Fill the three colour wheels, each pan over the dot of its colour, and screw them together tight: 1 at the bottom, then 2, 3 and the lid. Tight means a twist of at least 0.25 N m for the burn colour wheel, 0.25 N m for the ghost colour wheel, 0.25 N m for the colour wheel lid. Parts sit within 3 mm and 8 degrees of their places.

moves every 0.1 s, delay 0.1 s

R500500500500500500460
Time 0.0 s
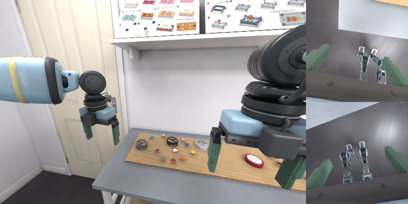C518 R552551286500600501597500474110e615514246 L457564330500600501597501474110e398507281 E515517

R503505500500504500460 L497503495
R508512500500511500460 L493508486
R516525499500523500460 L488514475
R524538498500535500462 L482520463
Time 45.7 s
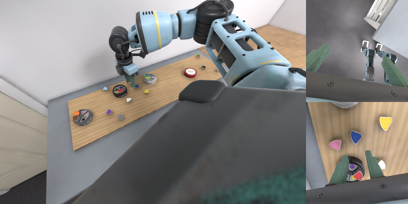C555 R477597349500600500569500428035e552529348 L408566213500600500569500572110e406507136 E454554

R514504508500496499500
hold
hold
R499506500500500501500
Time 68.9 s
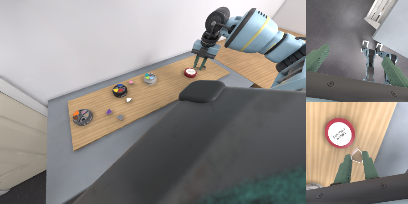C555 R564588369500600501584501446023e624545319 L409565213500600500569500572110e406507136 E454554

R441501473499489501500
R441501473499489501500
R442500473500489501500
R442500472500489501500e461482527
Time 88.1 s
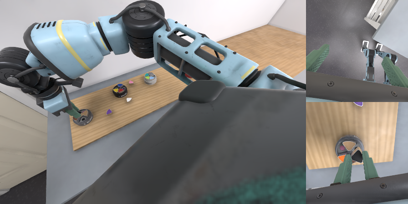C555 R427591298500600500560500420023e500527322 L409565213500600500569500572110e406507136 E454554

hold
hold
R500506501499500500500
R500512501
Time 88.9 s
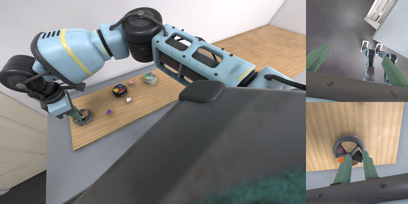C555 R427596299500600500560500420023e500530322 L408565213500600500569500572110e406507136 E454554

R500506500
R500505500
hold
hold
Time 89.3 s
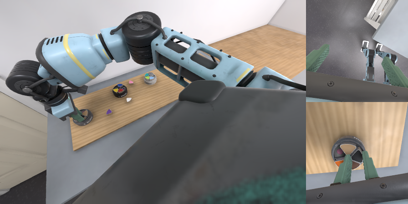C555 R427599299500600500560500420023e500531322 L408565213500600500569500572110e406507136 E454554

hold
R500500500500501500505
hold
R500500500500500500500
hold
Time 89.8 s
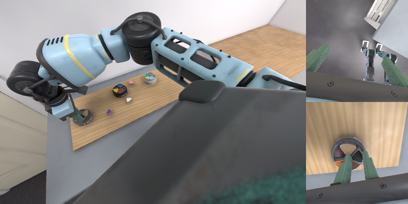C555 R427599299500600500560500420023e500531322 L408565213500600500569500572110e406507136 E454554

hold
hold
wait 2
R500495500
R502490501500498500507
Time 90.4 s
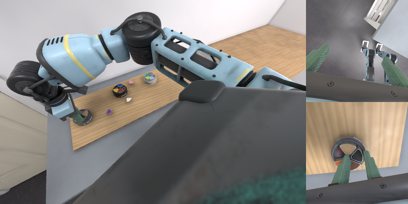C555 R427599299500600500560500420028e500531322 L408565213500600500569500572110e406507136 E454554

R512488505500490500500
R526491510500479500500e521490519
R543498517500466500500e537491530
R553505521499457500500
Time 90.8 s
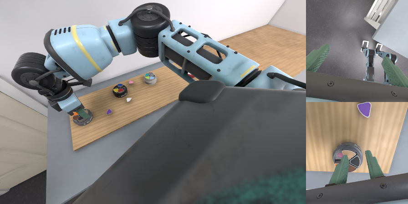C555 R435595302500600500576500435035e505528327 L409565213500600500569500572110e406507136 E454554

R548508519499461499500
R534507513500472499500
R518504506500485499500
hold
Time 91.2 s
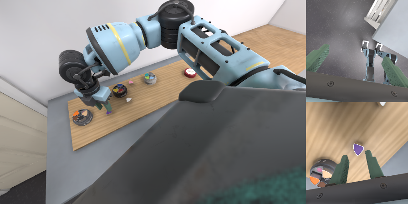C555 R453597309499600500598500480035e522528339 L408565213500600500569500572110e406507136 E454554

hold
hold
R500507501
R500514501
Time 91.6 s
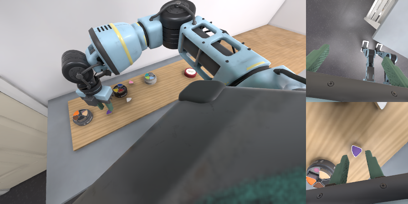C555 R453598309500600500598500482035e523529339 L408565213500600500569500572110e406507136 E454554

R500516500
R500513500501500501500
R500510500
R500506500
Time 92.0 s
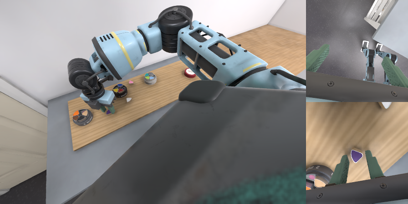C555 R453604309500600500598500482035e522532339 L409565213500600500569500572110e406507136 E454554

R500503500
hold
R500500500
R500500500500500500485
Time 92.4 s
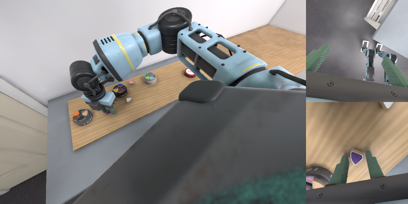C555 R453605309500600500598501482035e522533339 L408565213500600500569500572110e406507136 E454554

hold
hold
hold
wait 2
R500485500
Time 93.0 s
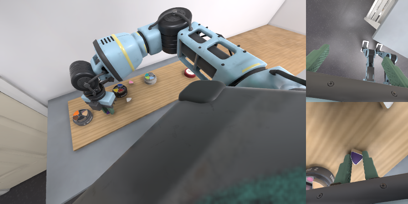C555 R453605309500600500598501482023e522533340 L408565213500600500569500572110e406507136 E454554

R500470501500501500500
R500460502500505500500e504478500
R501461504500510500500e506478499
R502474509500518500500e507483500
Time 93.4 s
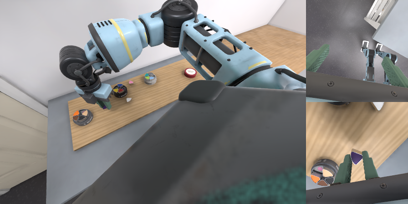C555 R453592310499600500597501477023e524527340 L408566213500600500569500572110e406507136 E454554

R504492513499527499500
R505499517500536500500
R506501520500542500500
R506499521500544500500
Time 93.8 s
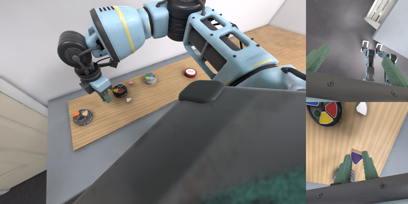C555 R455588316500600500577500436023e527523340 L408566213500600500569500572110e406507136 E454554

R507500521500545500500e510495503
R507500521501545500500
R506500521501545500500
R506501521500545500500
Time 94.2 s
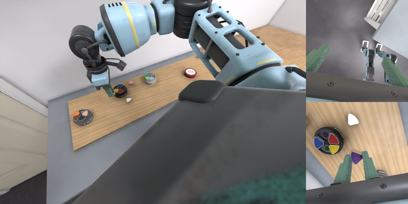C555 R458588325500600500520500402023e532522342 L408566213500600500569500572110e406507136 E454554

R506500521500545500500
R507499521500545500500e510496502
R507500520501545500500e508494501
R506501521501545500500e507496501
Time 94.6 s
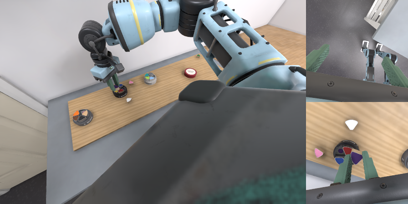C555 R461588334500600500454500411023e536521343 L408566213500600500569500572110e406507136 E454554

R506503521500544500500e506497501
R505505518500539500500e506502502
R504505514501532500500e505500501
R504506510500522500500
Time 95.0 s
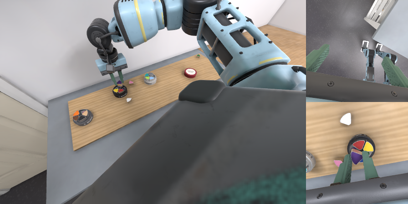C555 R463590343500600500411500455023e539520344 L408566213500600500569500572110e406507136 E454554

R502504506500513500500
R501502503500506500500
hold
hold
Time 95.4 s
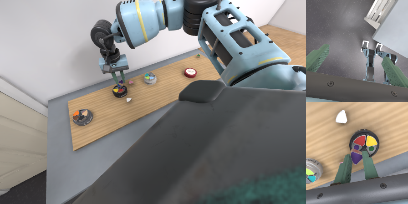C555 R464591345500600500404500471023e540520344 L408565213500600500569500572110e406507136 E454554

hold
R499505499
R499511499
R500514499
R501513500
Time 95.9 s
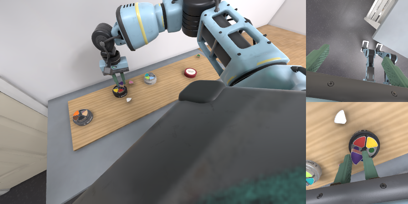C555 R464594345500600500404500471023e539521344 L408565213500600500569500572110e406507136 E454554

R501511500
R500508500
R499506500
R500504500
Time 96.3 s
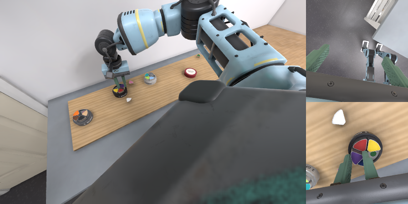C555 R464598345500600500404500471023e539524345 L408565213500600500569500572110e406507136 E454554

hold
hold
hold
R500500500500500500510
R500500500500500500505
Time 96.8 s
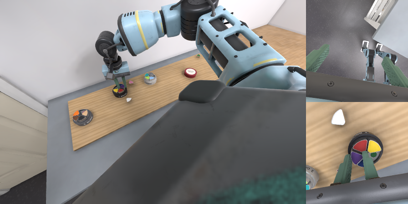C555 R464599345500600500404500471023e539524345 L408565213500600500569500572110e406507136 E454554

hold
hold
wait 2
R500496500
R500490499500502500507
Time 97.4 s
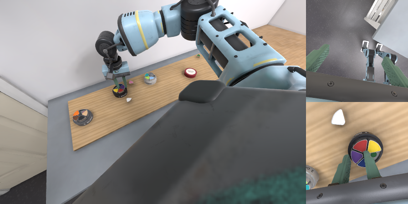C555 R464599345500600500404500471028e539524345 L408565213500600500569500572110e406507136 E454554

R503487495500508500500
R506487490500516500500
R510494482500528500500
R513502476500538500500e507489499
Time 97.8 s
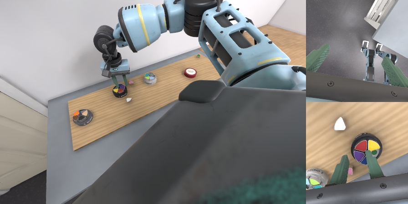C555 R466594341500600500401500489035e540521345 L408565213500600500569500572110e406507136 E454554

R515507474500542500500
R515508475500541500500
R512508480500533499500
R508505486500523500500
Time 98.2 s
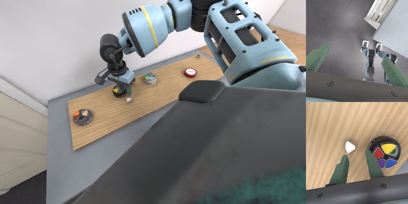C555 R472597331500600500411499546035e544518344 L408566213500600500569500572110e406507136 E454554

R504503493500512500500
hold
hold
hold
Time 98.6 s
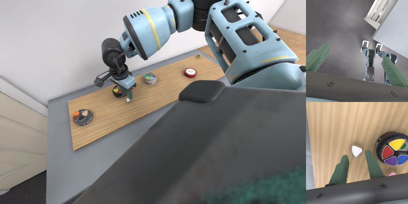C555 R474598328500600501420500560035e544517344 L408566213500600500569500572110e406507136 E454554

R500507500499500500500
R500513500
R500515500
R499513500
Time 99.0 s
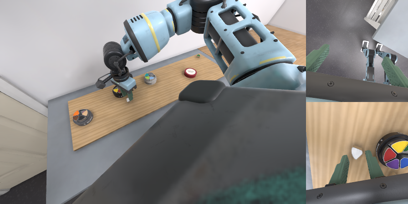C555 R474601328500600500420500560035e544519345 L408566213500600500569500572110e406507136 E454554

R500510500
R500506500
hold
hold
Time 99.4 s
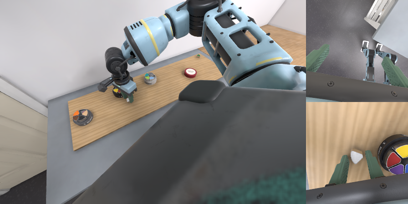C555 R474605328500600500420500560035e543521345 L408566213500600500569500572110e406507136 E454554

R500500500500500500485
hold
hold
hold
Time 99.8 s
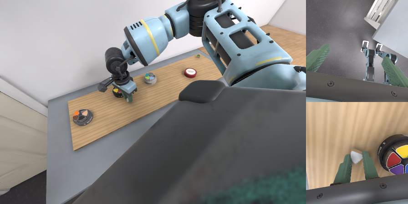C555 R474605328500600500420500560023e543521345 L408566213500600500569500572110e406507136 E454554

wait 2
R500486500
R501471501
R506461507500496500500e515482498
R513461517499490500500e523484499
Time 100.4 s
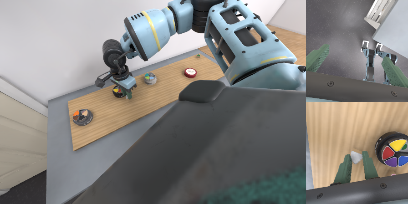C555 R474597328500600500419500559023e545519345 L408566213500600500569500572110e406507136 E454554

R524474532499481500500e534494502
R534491544500474500500
R539501550500471500500
R540504551500469499500
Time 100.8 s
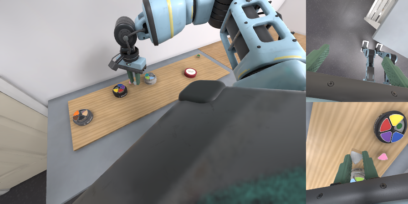C555 R486588344499600499405500531023e559516346 L408566213500600500569500572110e406507136 E454554

R540505550501469499500
R537506547501471500500e530510498
R528506537500478500500
R518504524500486500500
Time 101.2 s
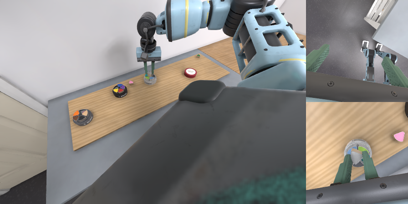C555 R502590365500600499401500488023e574523346 L408565213500600500569500572110e406507136 E454554

R508502511501493500500
R502500503
hold
hold
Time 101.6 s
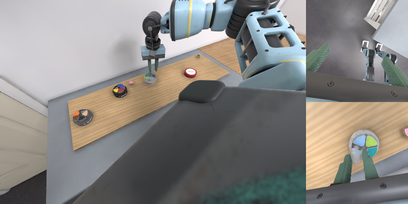C555 R505591369500600500402500479023e578524346 L408566213500600500569500572110e406507136 E454554

R500506500500499500500
R500511500
R501513500
R501513500
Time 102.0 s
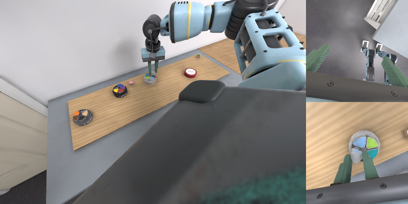C555 R505594369500600500402500479023e577525346 L408566213500600500569500572110e406507136 E454554

R500511500
R500508500
R500506500
R500504500
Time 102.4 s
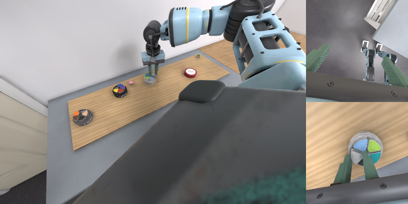C555 R505598369500600500402500479023e577527346 L408566213500600500569500572110e406507136 E454554

hold
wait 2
R500500500500500500510
R500500500500500500505
hold
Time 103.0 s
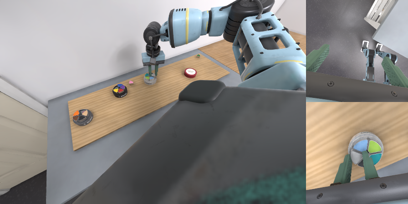C555 R505599369500600500402500479027e577527346 L408566213500600500569500572110e406507136 E454554

hold
hold
hold
R500490500
R500480500500500500507
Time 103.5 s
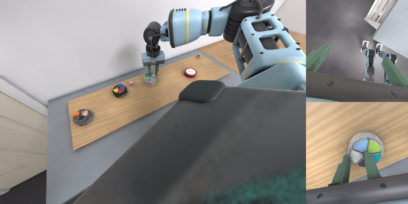C555 R505599369500600500402500479028e577527346 L408566213500600500569500572110e406507136 E454554

R505473502
R513473505
R525482509
R536494513
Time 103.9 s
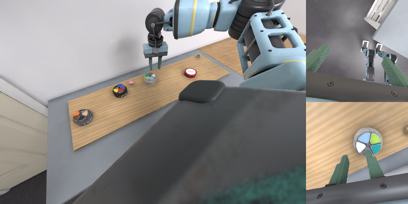C555 R509588371500600500402500479035e580525345 L408566213500600500569500572110e406507136 E454554

R548500518
R556500520
R559500522
R559500522
